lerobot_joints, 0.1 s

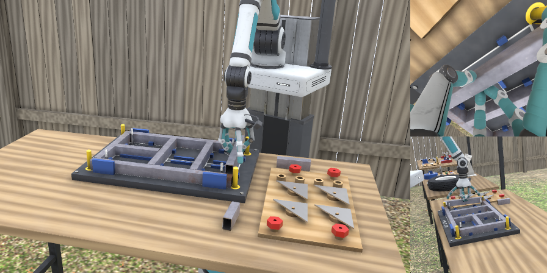R joints -16 32 121 0 30 84, 472 120 73, -5 -1 -100, 37 -93 -1, 20, tips 0 -19 146, 111 -36 130, 9 15 145, -8 16 146, -111 -36 130. Torso joints 796. Base. Camera 1562 786 597, -76 -55 -35, -59 80 2
{"j1.pos": -16.1, "j2.pos": 32.1, "j3.pos": 120.9, "j4.pos": 0.2, "j5.pos": 29.8, "j6.pos": 83.9, "grip.pos": 13, "thumb_x.pos": 0.0, "thumb_y.pos": -19.1, "thumb_z.pos": 145.7, "index_x.pos": 111.3, "index_y.pos": -36.1, "index_z.pos": 129.7, "middle_x.pos": 8.8, "middle_y.pos": 15.4, "middle_z.pos": 144.9, "ring_x.pos": -7.6, "ring_y.pos": 15.6, "ring_z.pos": 145.9, "little_x.pos": -111.0, "little_y.pos": -36.1, "little_z.pos": 129.7, "t1.pos": 796.4, "forward.pos": 0.0, "left.pos": 0.0, "turn_left.pos": 0.0}

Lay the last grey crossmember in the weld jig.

{"j1.pos": -16.1, "j2.pos": 32.3, "j3.pos": 121.1, "j4.pos": 0.3, "j5.pos": 29.0, "j6.pos": 83.8, "grip.pos": 3, "thumb_x.pos": 0.0, "thumb_y.pos": 11.1, "thumb_z.pos": 123.1, "index_x.pos": 111.5, "index_y.pos": -36.2, "index_z.pos": 129.4, "middle_x.pos": 0.6, "middle_y.pos": -8.4, "middle_z.pos": 128.9, "ring_x.pos": 1.6, "ring_y.pos": -12.2, "ring_z.pos": 126.9, "little_x.pos": -111.6, "little_y.pos": -36.2, "little_z.pos": 129.0, "t1.pos": 796.5, "forward.pos": 0.1, "left.pos": 0.0, "turn_left.pos": 0.0}
